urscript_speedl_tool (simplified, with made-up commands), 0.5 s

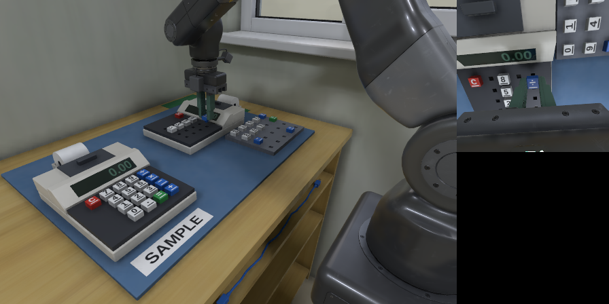R -59 295 720, 0 100 0, 81 0 -59, 19. Base. Camera 377, 1 50 86, 100 -1 0

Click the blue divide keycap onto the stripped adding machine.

speedl(in_tool([-0.001, 0.000, 0.022, 0.00, 0.00, 0.00]), a=5)
rq_move(255)
set_base([0.000, 0.000, 0.000])
